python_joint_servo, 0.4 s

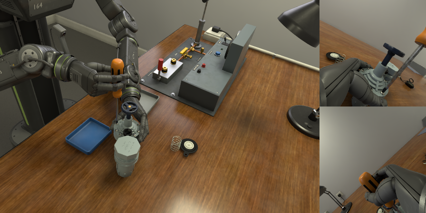R joints 12 40 -11 123 13 -37 115, 572 -207 242, 65 76 -10, 76 -65 4, 17, tips 13 26 103, 20 55 105, 5 55 105, -9 36 47, -19 35 42. L joints 49 -3 -70 58 -1 -12 126, 601 -223 70, 9 -95 -31, -100 -9 0, 72, tips 13 2 104, 18 -87 105, 3 -78 106, -11 -77 103, -23 -77 90. Torso joints 637. Camera 840 -581 566, -29 69 -67, 87 49 12
right.servo_j([0.209, 0.696, -0.201, 2.146, 0.225, -0.646, 2.011])
right.gripper.move(0.017)
right.move_thumb(0.013, 0.026, 0.103)
right.move_index(0.020, 0.055, 0.105)
right.move_middle(0.005, 0.055, 0.105)
right.move_ring(-0.009, 0.036, 0.047)
right.move_little(-0.019, 0.035, 0.042)
left.servo_j([0.861, -0.055, -1.215, 1.009, -0.022, -0.215, 2.203])
left.gripper.move(0.072)
left.move_thumb(0.013, 0.002, 0.104)
left.move_index(0.018, -0.087, 0.105)
left.move_middle(0.003, -0.078, 0.106)
left.move_ring(-0.011, -0.077, 0.103)
left.move_little(-0.023, -0.077, 0.090)
torso.move(0.637)

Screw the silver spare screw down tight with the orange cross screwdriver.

right.servo_j([0.561, 1.169, -0.705, 1.952, 0.865, -0.089, 1.826])
right.gripper.move(0.016)
right.move_thumb(0.014, 0.026, 0.103)
right.move_little(-0.018, 0.035, 0.043)
left.servo_j([0.863, -0.054, -1.219, 1.007, -0.017, -0.214, 2.204])
left.gripper.move(0.056)
left.move_thumb(0.012, -0.019, 0.105)
left.move_index(0.016, -0.078, 0.107)
left.move_middle(0.003, -0.065, 0.105)
left.move_ring(-0.011, -0.076, 0.103)
